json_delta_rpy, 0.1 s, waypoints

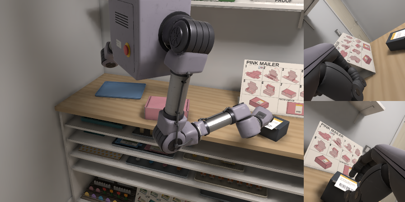R 499 -120 988, 56 38 -74, 72 21 66, 26, tips 15 26 124, 22 67 125, 5 68 125, -13 68 121, -33 69 109. L 449 301 1096, 30 -16 -94, -83 44 -34, 0, tips 30 -47 86, 19 -36 119, 5 -44 75, -11 -40 66, -27 -38 60. Base. Camera -384 -845 1593, 39 81 -44, 90 -43 1

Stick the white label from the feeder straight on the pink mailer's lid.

{"right": {"position": {"x": 6.9, "y": -1.5, "z": -17.6}, "rotation": {"roll": 7.2, "pitch": -6.7, "yaw": 6.3}, "grip": 0.28, "thumb": {"thumb_x": 0.3, "thumb_y": -0.6, "thumb_z": 0.2}, "index": {"index_x": -0.1, "index_y": -0.6, "index_z": 0.2}, "middle": {"middle_x": 0.0, "middle_y": -0.1, "middle_z": -0.4}, "ring": {"ring_x": -0.4, "ring_y": 0.2, "ring_z": 0.0}, "little": {"little_x": -0.2, "little_y": 0.7, "little_z": 0.0}}, "left": {"position": {"x": 0.4, "y": -0.5, "z": -0.2}, "rotation": {"roll": -0.1, "pitch": 0.2, "yaw": 0.5}, "thumb": {"thumb_x": -7.0, "thumb_y": 4.5, "thumb_z": -5.2}, "index": {"index_x": 0.5, "index_y": -9.0, "index_z": 4.1}, "middle": {"middle_x": 0.0, "middle_y": -0.1, "middle_z": -0.7}, "ring": {"ring_x": -0.4, "ring_y": 0.2, "ring_z": 0.0}, "little": {"little_x": 0.1, "little_y": -0.1, "little_z": -0.4}}, "base": {"forward": 0.4, "left": 0.1, "turn_left": 0.0}}
